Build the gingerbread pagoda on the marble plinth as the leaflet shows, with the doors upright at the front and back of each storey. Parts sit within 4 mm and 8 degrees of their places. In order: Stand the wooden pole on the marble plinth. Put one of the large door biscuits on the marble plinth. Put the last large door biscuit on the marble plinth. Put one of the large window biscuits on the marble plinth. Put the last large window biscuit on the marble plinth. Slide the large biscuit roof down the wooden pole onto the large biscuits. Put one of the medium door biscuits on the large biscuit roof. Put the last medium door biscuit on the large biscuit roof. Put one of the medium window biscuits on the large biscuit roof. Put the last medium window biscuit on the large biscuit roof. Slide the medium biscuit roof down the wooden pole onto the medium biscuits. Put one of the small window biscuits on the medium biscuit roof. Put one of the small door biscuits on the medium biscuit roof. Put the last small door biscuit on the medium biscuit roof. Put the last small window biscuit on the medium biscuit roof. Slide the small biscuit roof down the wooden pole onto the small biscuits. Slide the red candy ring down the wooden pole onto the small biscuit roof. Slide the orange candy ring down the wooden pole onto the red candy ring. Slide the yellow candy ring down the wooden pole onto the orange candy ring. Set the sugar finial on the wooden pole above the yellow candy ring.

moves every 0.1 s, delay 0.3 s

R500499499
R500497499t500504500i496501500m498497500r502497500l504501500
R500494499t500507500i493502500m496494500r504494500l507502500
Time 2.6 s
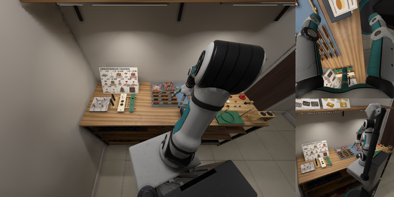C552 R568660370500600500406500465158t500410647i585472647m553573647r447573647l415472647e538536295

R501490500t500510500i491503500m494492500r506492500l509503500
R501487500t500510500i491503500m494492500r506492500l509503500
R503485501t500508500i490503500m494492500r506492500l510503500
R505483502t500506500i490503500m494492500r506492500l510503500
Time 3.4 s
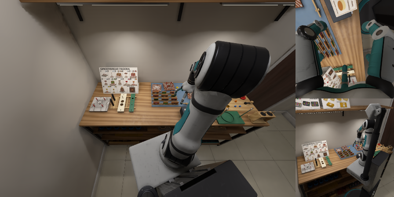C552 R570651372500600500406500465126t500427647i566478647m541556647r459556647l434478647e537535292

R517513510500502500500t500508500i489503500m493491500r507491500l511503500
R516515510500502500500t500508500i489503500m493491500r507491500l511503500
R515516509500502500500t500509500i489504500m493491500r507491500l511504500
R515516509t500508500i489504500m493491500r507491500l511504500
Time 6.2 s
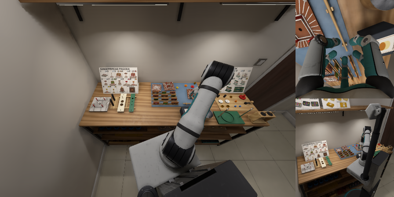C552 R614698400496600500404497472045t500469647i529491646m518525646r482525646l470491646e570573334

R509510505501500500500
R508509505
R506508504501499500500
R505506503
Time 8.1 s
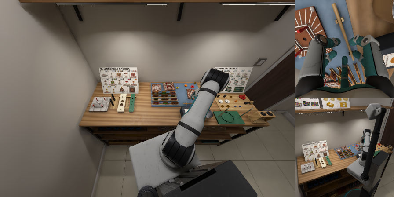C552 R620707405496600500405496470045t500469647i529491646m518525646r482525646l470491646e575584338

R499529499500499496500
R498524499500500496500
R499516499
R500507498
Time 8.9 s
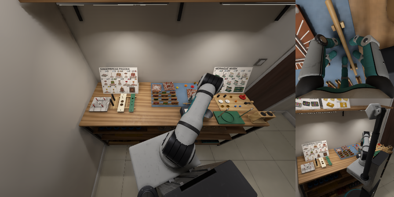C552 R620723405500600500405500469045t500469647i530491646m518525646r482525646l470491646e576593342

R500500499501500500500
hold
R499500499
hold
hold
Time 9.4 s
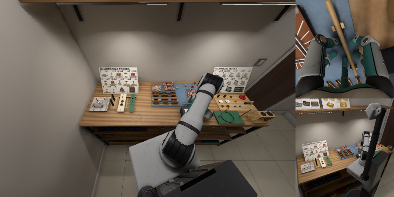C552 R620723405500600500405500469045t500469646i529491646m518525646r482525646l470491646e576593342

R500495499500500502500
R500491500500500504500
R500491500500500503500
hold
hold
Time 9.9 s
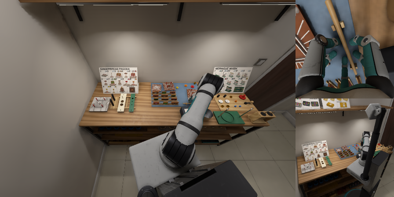C552 R621721405497600500405497470045t500469646i530491646m518525646r482525646l470491646e577593341

hold
Rt500503500i497500500m498498500r502498500l503500500
Rt500505500i496501500m497497500r503497500l504501500
R499498498t500505500i496501500m497497500r503497500l504501500
Rt500505500i496501500m497496500r502496500l504501500
Rt500505500i496501500m498496500r502496500l504501500
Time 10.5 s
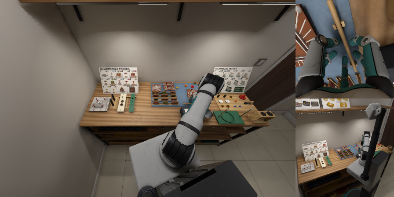C552 R620721405496600500405496470043t500471647i529491646m518524646r483524646l472491646e577593341

Rt500505500i496501500m498496500r502496500l504501500
Rt500505500i496502500m497496500r503496500l504502500
Rt500505500i496502500m497496500r503496500l504502500
Rt500505500i495502500m499500500r503496500l504502500
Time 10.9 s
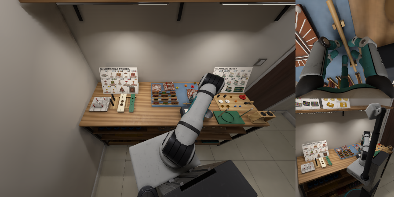C552 R620720405496600500405496470032t500477647i524492646m514520646r485520646l476492646e577593341

Rt500505500i500499500m500501500r503496500l505501500
Rt500505500r503496500l505501500
Rt500506499r503496500l505501500
Rt500506500r503496500l505502500
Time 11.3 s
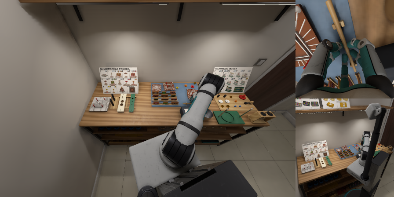C552 R620720405496600500405496469023t500483647i521494647m513518647r489515647l481494647e577593341

Rt500506500i499500500r503496500l505502500
Rt500506500r504496500l505502500
Rt500507499r504495500l506502500
Rr504494500l507502499
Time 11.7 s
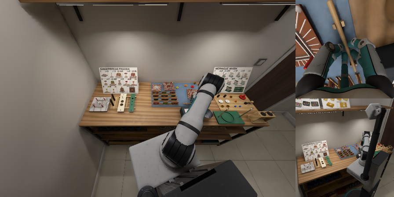C552 R620720405496600500405496469017t500488647i523493647m514519647r491511647l486495647e577593341

Rr505493501l509502501
Rt500506496i493501497m496495497r505493496l509502496
Rt500510494i488502495m493491495r507490490l512504490
Rt500513492i484504492m490487492r510486486l517505486
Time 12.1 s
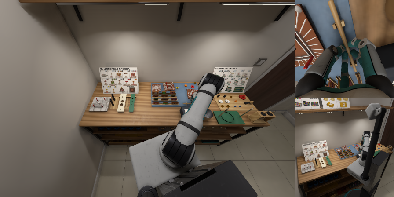C552 R620720405496600500405496469013t500492649i523494647m515520648r494509649l489497649e577593341

hold
Rr509487489l516504489
hold
hold
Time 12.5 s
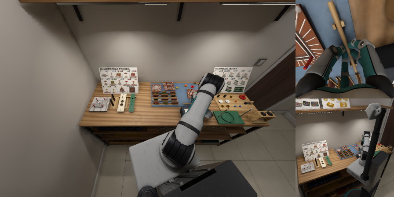C552 R620720405496600500405496470008t500494647i521496646m515516646r496507647l490498648e577593341

hold
R500488499
R500476499500500499500
R499467499500500498500
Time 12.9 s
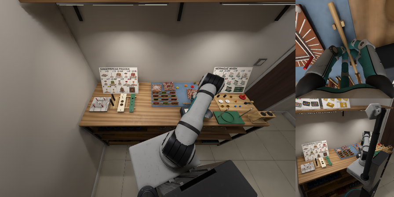C552 R620720405496600500405496470008t500495647i521497646m515516646r496508647l490498648e577593341

R498463499500501497500
R496459499502506496500
R491456498504513497500
R476454498506521497500
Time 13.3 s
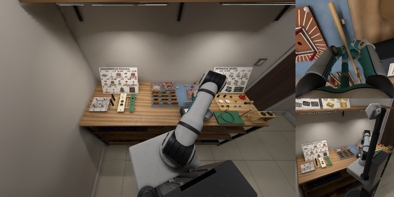C552 R620710405498600500405498470008t500495647i521497646m515515646r496508647l490498647e574584338

R461454498508526497500
R447461498510527498500
R440470497512525500500
R436480497512523502500
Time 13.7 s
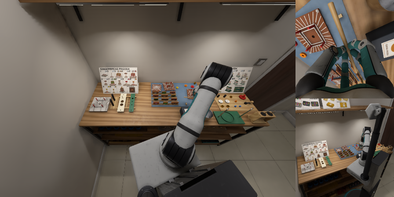C552 R613692405504600507400505492008t500495646i521497646m515515646r496508647l490498647e564565331

R434486498512522503500
R433490498512522505500
R433491497513521507500
R434492496513520509500
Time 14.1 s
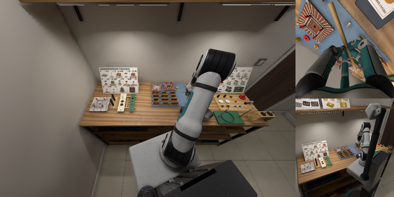C552 R588681405509597521404503529008t500495646i521497646m515515646r496508647l490498647e549551322

R435494495513520510500
R439496496512518512500
R444497496511516513500
R446498496511516514500
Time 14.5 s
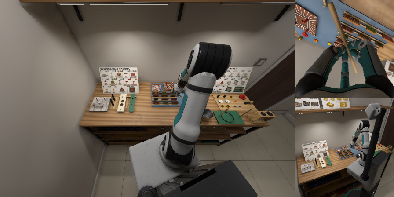C552 R563677405509593535416489553008t500495646i521497646m515515646r496508647l490498647e540545316

R442499496511517517500
R441499496510516518500
R445499497508514517500
R450499497507512517500
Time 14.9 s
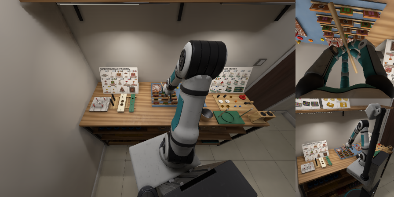C552 R536676404503586550439462569008t500495646i521497646m515515646r496508647l490498647e530541310

R451500497507511519500
R444500496506512522500
R437499496505513526500
R435498495504512528500
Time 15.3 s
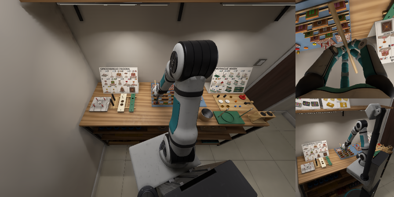C552 R514676403494579560467441574008t500495646i521497646m515515646r496508647l490498647e524541310

R435497495503511529500
R436496495501510529500
R436495496499509529500
R436494496498508530500
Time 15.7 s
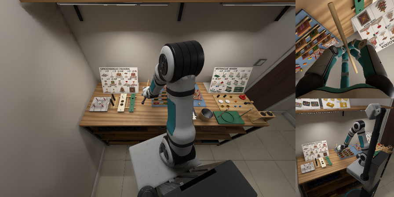C552 R487675401478570568504431572008t500495646i521497646m515515646r496508647l490498647e515543312

R436493497496507530500
R436493496494506529500
R437492497493506529500
R438493498492506529500
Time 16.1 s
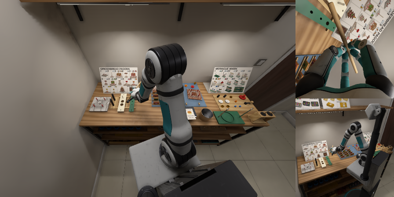C552 R458673399461558571542442570008t500495646i521497646m515515646r496508647l490498647e505547314

R441495499490506530500
R444498500489506530500
R447500502488505529500
R450502503487505529500
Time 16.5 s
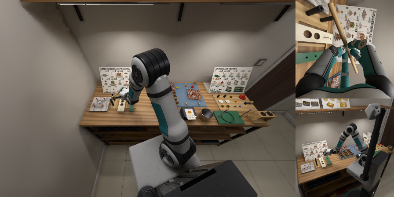C552 R431670398445546570567473569008t500495646i521497646m515515646r496508647l490498647e494553316

R453503504486505529500
R456505505486505528500
R459507506485504528500
R461508506485503527500
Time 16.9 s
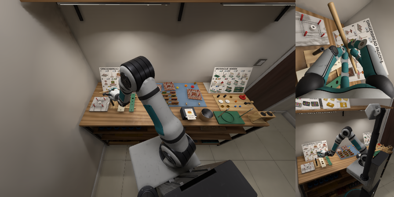C552 R408670398434533568575517564008t500495646i521497646m515515646r496508647l490498647e483562320

R463509507485503527500
R464509507485502526500
R467510507484501525500
R470510507485501524500
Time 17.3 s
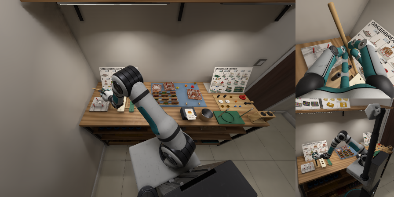C552 R389673400427520566563558552008t500495646i521497646m515515646r496508647l490498647e474575323

R472510507486500523500
R475509506487500521500
R482507505489500516500
R492504503494500508500
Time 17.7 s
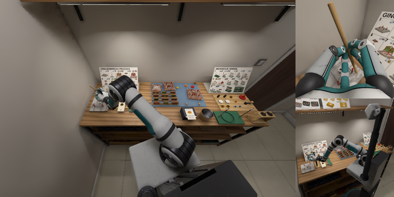C552 R375677403424507564537587534008t500495646i521497646m515515646r496508647l490498647e466590326

hold
hold
hold
hold
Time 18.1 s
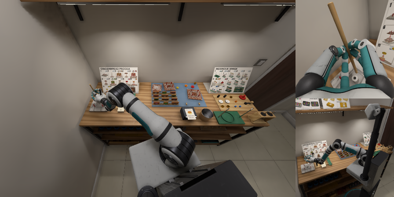C552 R368680405423501563520596522008t500495646i521497646m515515646r496508647l490498647e464597327

hold
R503499500
hold
hold
hold
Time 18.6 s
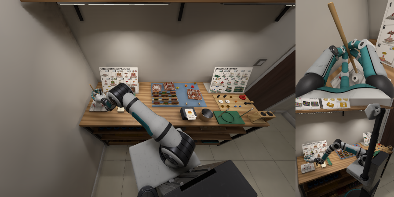C552 R368680405423501563520595522008t500495646i521497646m515515646r496508647l490498647e464597327

R499503492501499501500
R497508485501498501500
R498507487
hold
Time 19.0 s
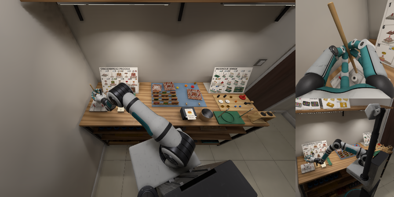C552 R368680404422501563519595523008t500495646i521497646m515515646r496508647l490498647e464597327

hold
hold
hold
R502506499
R502513499
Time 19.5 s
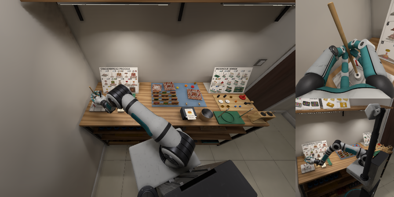C552 R367683401422500562519595523008t500495646i521497646m515515646r496508647l490498647e463599326

R502511499499500500500
hold
hold
hold
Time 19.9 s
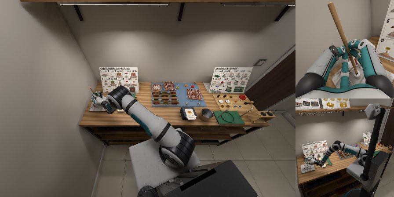C552 R367687401422501562519595523008t500495646i521497646m515515646r496508647l490498647e462602326

R500500499
R500501499
R500502500
R500502500
hold
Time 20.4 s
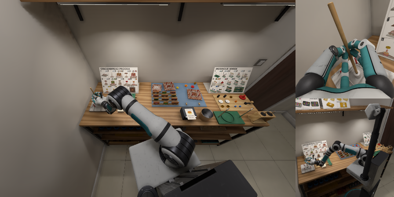C552 R367687401422501562519596523008t500495646i521497646m515515646r496508647l490498647e462602326

Rt500507496i490500496m492494496r506490494l512502493
hold
hold
Rr506490493
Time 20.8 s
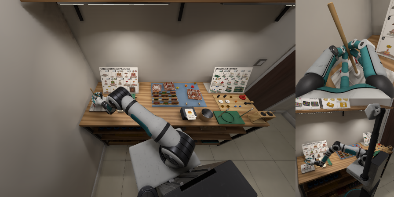C552 R367688401422501562519596523008t500495646i521497646m515515646r496508647l490498647e462603326

R501499500
R501499500501500500500
R501500500
hold
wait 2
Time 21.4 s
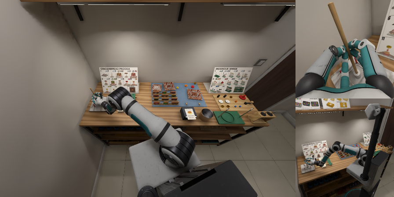C552 R367688401422501562519595523008t500495647i521496646m515516646r496508647l489498648e462604326

R502502499
R503505499
R503508499
R502509499
R501509499
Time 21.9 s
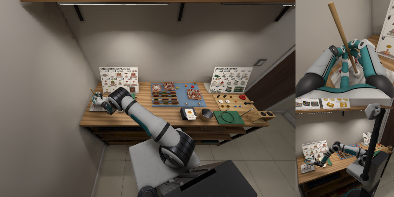C552 R367689401422501562519595523008t500495647i521496646m515516646r496508647l489498648e462604327

R501506499
hold
hold
Rt500508496i489500495
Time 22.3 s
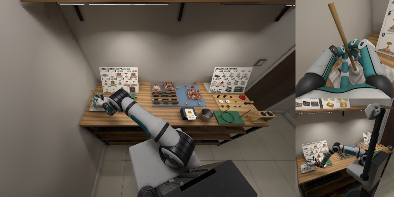C552 R367694401422500562519595523008t500495647i521496646m515515646r496508647l489498648e461608327

Rt500501498i493499497m494497497r502496496l506501495
Rt500488500i500497499m498503499r494507499l494497498
Rt500482500i505495500m501507500r489514499l485494499
Rt500481501i505496500m501507501r489515501
Rt500483500i505497501m501507502r491512501
